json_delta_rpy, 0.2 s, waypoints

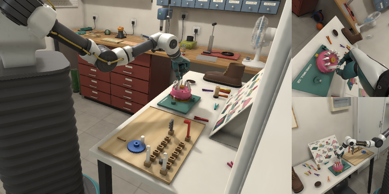R 684 -174 152, 9 -23 -97, 91 40 -1, 2, tips 15 35 124, 16 57 125, 7 45 62, -10 43 56, -22 42 51. Base. Camera -8 -953 535, 47 76 -45, 86 -51 5

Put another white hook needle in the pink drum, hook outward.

{"arm": {"position": {"x": -0.3, "y": 0.2, "z": -2.9}, "grip": 0.00, "thumb": {"thumb_x": 1.8, "thumb_y": 15.6, "thumb_z": -5.6}, "index": {"index_x": 2.6, "index_y": -15.1, "index_z": -5.9}, "middle": {"middle_x": -0.1, "middle_y": -0.8, "middle_z": 0.7}, "ring": {"ring_x": -0.2, "ring_y": 0.3, "ring_z": -0.3}, "little": {"little_x": 0.5, "little_y": -0.4, "little_z": 0.0}}, "base": {"forward": -0.1, "left": 0.0, "turn_left": 0.0}}
